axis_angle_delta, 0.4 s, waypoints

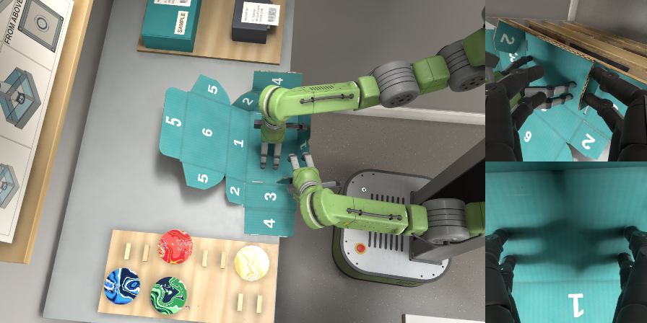R 568 -24 14, 1 0 -100, -7 100 0, 126, tips 18 -75 146, 18 75 146, -18 75 147, -18 -75 146. L 484 83 95, 17 -60 -78, -20 76 -62, 53, tips 19 36 147, 18 -33 147, -18 -33 147, -18 32 146. Base. Camera 572 504 1287, 5 -34 -94, -99 -14 0

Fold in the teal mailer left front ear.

right position: -0.3 0.1 -1.5; rotation: -0.26 0.96 0.06 0.7; gripper: 11.9; thumb: -0.1 0.8 0.3; index: 0.0 -0.2 0.1; middle: 0.0 -0.2 0.0; ring: 0.0 0.6 0.2
left position: -1.0 -1.9 0.1; rotation: -0.29 -0.03 -0.96 21.5; gripper: 3.8; thumb: 0.0 -0.4 -0.1; index: 0.0 0.0 0.0; middle: 0.0 0.0 0.0; ring: 0.0 0.1 0.0
base: 0.0 0.0 0.0
